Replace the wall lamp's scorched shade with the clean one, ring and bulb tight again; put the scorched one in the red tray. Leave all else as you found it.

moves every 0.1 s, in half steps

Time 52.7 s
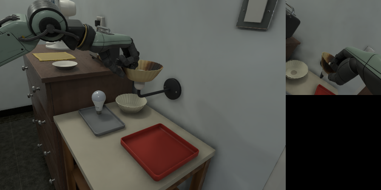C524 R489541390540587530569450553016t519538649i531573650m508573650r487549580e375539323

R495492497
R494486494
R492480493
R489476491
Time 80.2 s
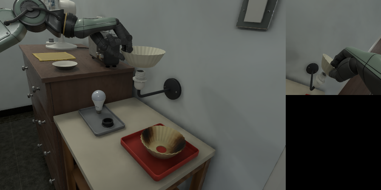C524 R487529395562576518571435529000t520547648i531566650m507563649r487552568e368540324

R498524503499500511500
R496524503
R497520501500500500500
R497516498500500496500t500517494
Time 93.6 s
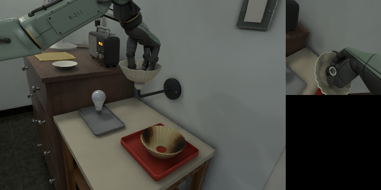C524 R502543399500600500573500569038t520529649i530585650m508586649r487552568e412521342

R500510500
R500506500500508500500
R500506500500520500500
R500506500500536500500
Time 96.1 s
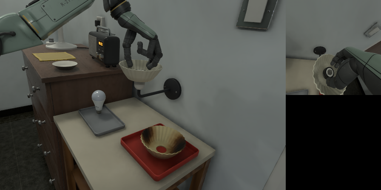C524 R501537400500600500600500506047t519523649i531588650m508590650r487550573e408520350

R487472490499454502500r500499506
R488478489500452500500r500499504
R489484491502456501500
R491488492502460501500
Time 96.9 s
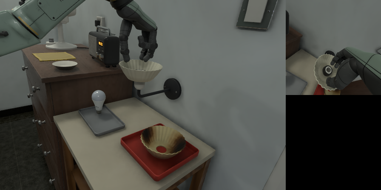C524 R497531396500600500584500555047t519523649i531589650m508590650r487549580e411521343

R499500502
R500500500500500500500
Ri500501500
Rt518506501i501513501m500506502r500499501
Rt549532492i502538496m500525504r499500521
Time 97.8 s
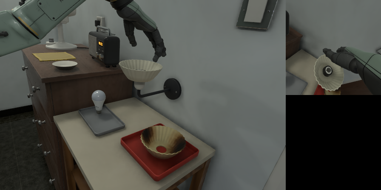C524 R497531396500600500583500555045t588604602i534663625m506674631r479633643e411521343

Rt487517488i501509491m499505495r500528486
Rt495500503i501501499m499489509r500501499
Rt496490513i502489510m500435527r502466519
Rt488483519i502471522m501383498r506408508
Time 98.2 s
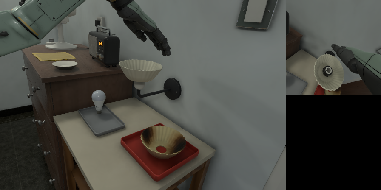C524 R497531396500600500583500555029t572621592i535668620m505671634r478662627e411521343

Rt477477518i502469521m501390446r508387460
Rt475483511i501478513m501441432r506424430
Rt482490505i500489505r503476445
Rt492496499
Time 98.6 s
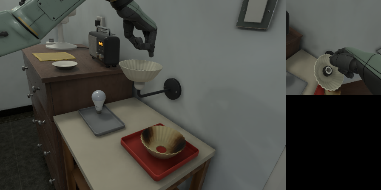C524 R497531396500600500583500555000t543597613i537633645m507548585r487544579e411521343

Rt498496501m500500493r500501493
R499500497m500501494r499501495
R501504489496500507500t500498501
R505508480489500515500
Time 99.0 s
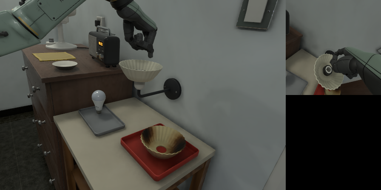C524 R497531395498600499583502555000t541593614i537632645m507548578r486545571e412520343

R510514469486500520500
R512524466484500525500
R509536475485500523500
R503544486487500518500
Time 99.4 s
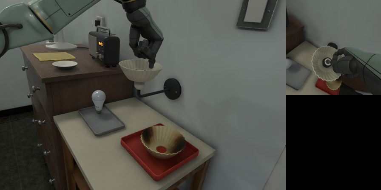C524 R499536389481597488581523554000t541593613i537632645m507548577r486545571e419515344

R488530477
R472508464499500502500
R463500463
R460498473
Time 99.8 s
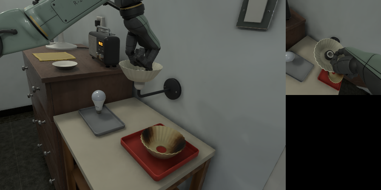C524 R495540383477596485581527553000t541593613i535636643m507548577r486545571e416518341

R457500492
R455500511i503495502
R460500530
R469502542499496502500i508500500
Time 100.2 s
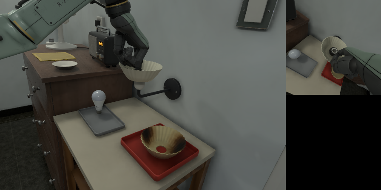C524 R486540382478596485581527552000t541593613i532625647m507548577r486545571e410522340

R490502547i506503499
R509502549i505505499
R526500540i502506498
R537500528i501507498
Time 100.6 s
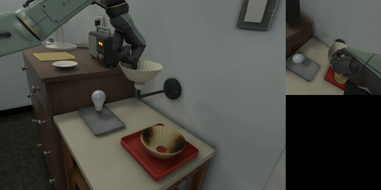C524 R485540391477596484580528553000t541593613i540626647m507548577r486545571e412520345

R542498510i500506498
R542498494i500507498
R538500478i499505498
R529500466i498502499
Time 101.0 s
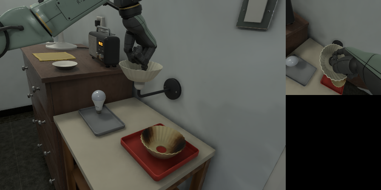C524 R494540391477596484580528553000t541593613i542636644m507548577r486545571e417515346

R510500458i497499500
R494498458i496497501
R477498464i496497501
R464498475
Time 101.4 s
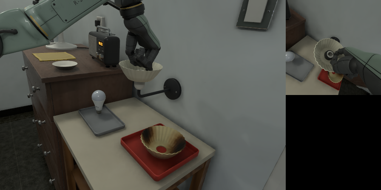C524 R494540382477596485581527552000t541593613i536638642m507548577r486545571e416518341

R457500492i500495502
R454500509
R459500528i502495502
R468500544i505497502
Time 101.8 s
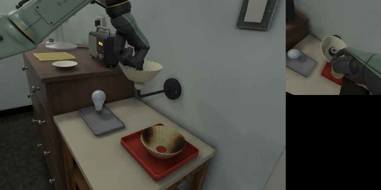C524 R486540381478596485582527551000t541593613i530628646m507548577r486545571e410522340

R486502554i506501500
R507502552i505504499
R526500540i506505498
R538500526i504507498
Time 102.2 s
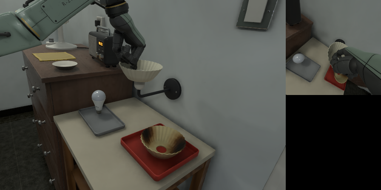C524 R484540390477596484580528553000t541593613i537623648m507548577r486545571e412520345

R545498509i502508497
R544498495i501509497
R539498476i500507497
R528498463i498504499
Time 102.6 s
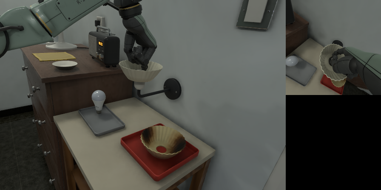C524 R494540391477596484580528553000t541593613i543635643m507548577r486545571e417515345

R511500460i497501500
R493500459i496499501
R476500466i496498501
R465498476i496496502
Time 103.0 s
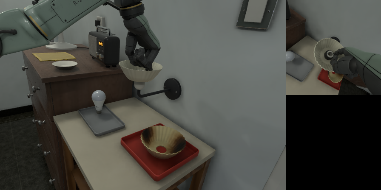C524 R495540383477596485581527553000t541593613i538640642m507548577r486545571e416518341

R457498492i499495502
R454500509i501493503
R459500528i502492503
R468500544i505493502
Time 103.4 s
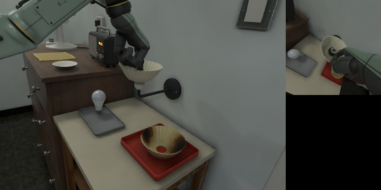C524 R486540381478596485582527551000t541593613i529628646m507548577r486545571e410522340

R486502554i507500500
R506502551i505502499
R526500540i506506498
R540500527i504507498
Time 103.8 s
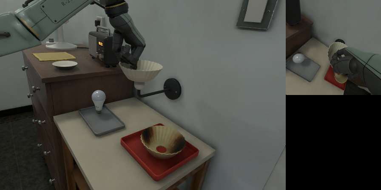C524 R485540391477596484580528553000t541593613i538623648m507548577r486545571e412520345

R544500511i502509497
R545498498i501509497
R540498495i497507498
R527494501501502498500i499503499
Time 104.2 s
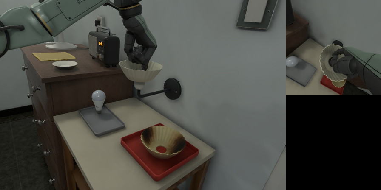C524 R494540392477596484580528553000t541593613i541634644m507548577r486545571e418515346

R510480506504500493500i496499501
R502466505507500488500i497497501
R499464506512500484500
R500470509513500480500
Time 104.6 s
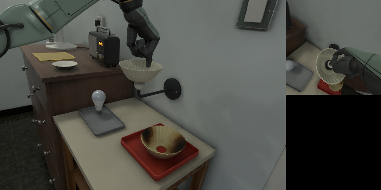C524 R496534393484598490582519554000t541593613i537632645m507548577r486545571e417516346

R501480510513500480500
R501486510513500482500
R500490509508500486500
R501494507505500491500
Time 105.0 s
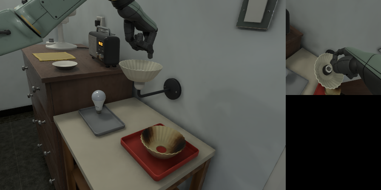C524 R497531396498600498583503555000t541593613i537632645m507548577r486545571e412520344

R501498503503500495500
hold
R500500500
hold
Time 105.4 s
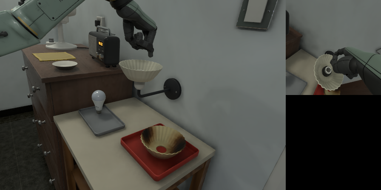C524 R497530396500600500583500555000t541593613i537632645m507548577r486545571e411521343

hold
Rt500492509i499499501m500499505
Rt496467528i497497502m499499525r500501502
Rt489434536i495495503m499531561r500502505
Rt481411524i495495504m501569564r500503507
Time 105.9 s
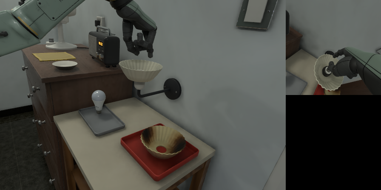C524 R497530396500600500583500555000t539573634i535630646m507546596r486545572e411521343

Rt484434508m501566539r500503507
Rt489459496m501541509
Rt495483496m501520500
hold
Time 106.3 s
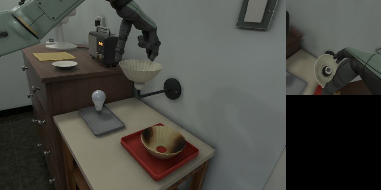C524 R497530396500600500583500555113t520490648i531625649m508619650r486549580e411521343

hold
R502502501t500502501i500494501m500497500
R502504501t500506501i500491501m500492500
R502504501502496501500t500509501i500489501m500490500
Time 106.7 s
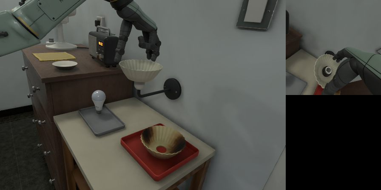C524 R497531396500600500583500555114t520488648i531621650m508623650r486549580e411521343

R502504501502494501500t500511501i500490500m500489500
R504502500500494500500t500508500i500490500m500489500
R503502502500494500500t500506500i500490500m500489500
R503502502500492500500t500503498i500490500m500490500
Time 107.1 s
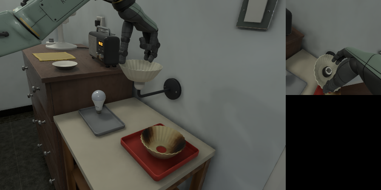C524 R498531397500600500581500559087t520501651i531607650m508608650r486549580e412520343

R505502503500490500500t500503498i500490500m500490500
R505504503500488500500t500506500i500489500m500490500
R505506503500488500500t500508500i500495500m500494500
R507506504500488500500t500510500i500495500m500495500
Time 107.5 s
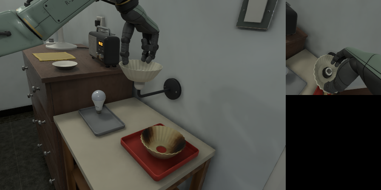C524 R499533398500600500575500566067t520508649i531593650m508595650r486549580e413520342

R507506504500488500500t500511500i500497500m500495500
R505508503500488500500t500511500i500497500
R505508503500490500500t500505499i500496499m500496499r500500499
R505508503500490500500t500499500i500499500m500500499r500499500
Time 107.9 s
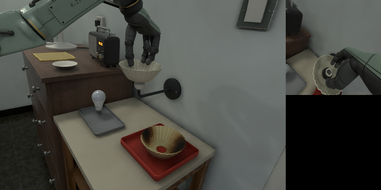C524 R500534398500600500569501572050t520520649i531589650m508589650r486549580e415518342

R505510503500490500500t500501500m500501500
R503512502501490498500t500504500i500499500m500499500
R503514502501492498500t500513498i499494499m500495499r500501497
R503516499500494500500t500501500i500501500m500501500r500501500
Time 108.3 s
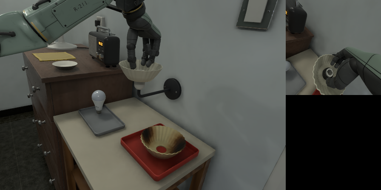C524 R501537399500600500564500577044t520525648i531587650m508588649r486548579e416518342

R502518501502494501500m500502501
R502518501m500503501
R502518501500498500500i500501500
R500520500
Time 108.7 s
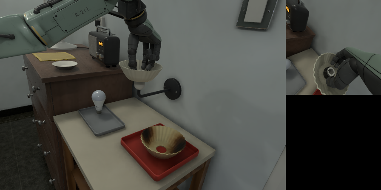C524 R502541399500600500561500579048t520522649i531590650m508590650r486549580e415519341

R497520501
R500516500
R502512501
hold
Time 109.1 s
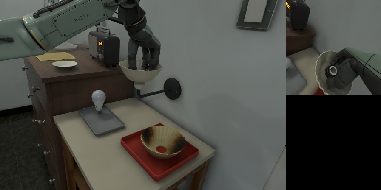C524 R502544399500600500561500579048t520522649i531590650m508589650r486549580e414519340

hold
Rt500502500i500499500m500499500
Rt500506500i500495500m500495500
Rt500509500i500492500m500492500
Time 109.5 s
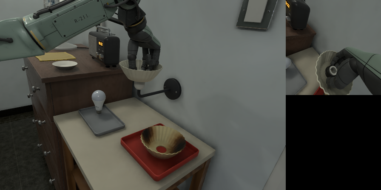C524 R502545399500600500561500579046t520523649i531589650m508588650r486549580e414519340

Rt500510500i500490500m501500500
Rt500507498i499498499m500497498r500500499
Rt501517496i499494498m500492497r500500496
Ri499493498
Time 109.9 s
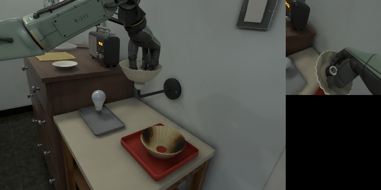C524 R502545399500600500561500579040t519528648i531586650m508587649r486549578e414519340

Rt502516496i499492498r500500497
Rt502519495i499491498m499490497r500500497
Rt502521495i499490498m499489497r500500497
Rt502522494i499489497r500501497
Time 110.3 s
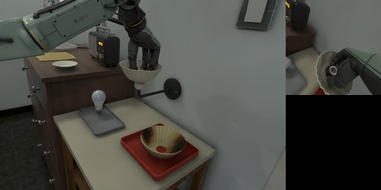C524 R502545399500600500561500579039t520528648i531586650m508586649r486549574e414519340

R500500500500502500500t502524493i498487497m500487496r500501497
R501500503500510500500t502524494r500501497
R501498503500520500500
R501498503500536500500r500501497
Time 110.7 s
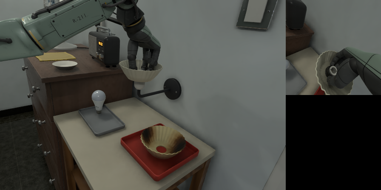C524 R502545399500600500565500576038t519528648i531585649m508585649r486550570e413520341

R501500503500548500500
R499500502498554499500
R500500500498556499500
R502500501500556500500t505525494i499489498r500501499
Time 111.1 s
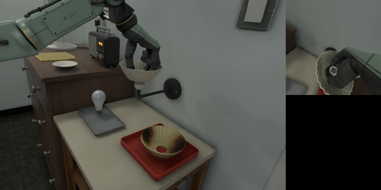C524 R502545400500600500588500548038t517528648i531584649m508585649r486551568e408522344

R502500501500552500500
R500500500498542499500
R502500501498528499500t509525494
R502500501500514500500
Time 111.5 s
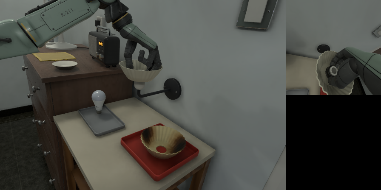C524 R502545400500600500599500515037t514528648i532583649m508585649r486552567e407522348

R501500498500506500500t512526494
hold
hold
R501500498500512500500t513526493
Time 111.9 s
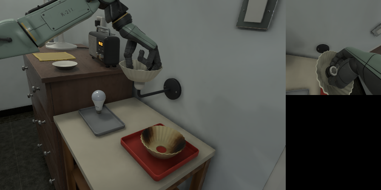C524 R502545400500600500599500512037t515528648i532583650m508585649r486552567e407522348

R501500498500522500500
R502500501500524500500
R502500501500524500500
Rt514526493i497490498
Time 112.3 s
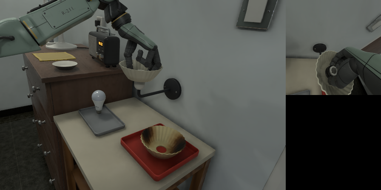C524 R502545400500600501600500499037t516528648i532583650m508585649r486552567e407521350

hold
R500500500498504499500
hold
hold
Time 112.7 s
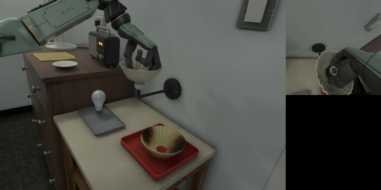C524 R502545400501600500600499495037t516528648i532583650m509585649r486552567e406521351

R501500498499512502500t515526493i497489497
R503500499499522502500
R503500499500524500500
R501500498500522500500
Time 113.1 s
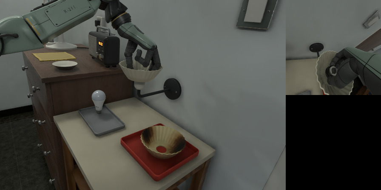C524 R502545400500600500599500485038t518527649i532583650m509585649r486552567e407519353

R501500498500516500500
hold
Rt505525493i498491498m499487496
hold
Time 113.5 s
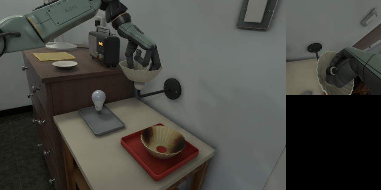C524 R502545401500600500598500480036t524528649i531582649m508586649r486552567e407519354

Rt504519495i498493498m499490497
Rt502506499i499498499m500496499
Rt501500500i500501500m501500500
Rt501500500m500501500
Rt501500500i500501500m500501500
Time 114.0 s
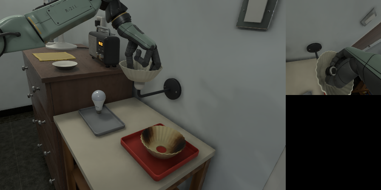C524 R502545400500600500598500479041t525526649i531584650m509587650r486552567e408519354

Rt500500499m500501500
Rt500498500i500502500m500504500
Rt500497500i500503500m500505500
Rm500505500
Rt500499500m500506500
R501496498
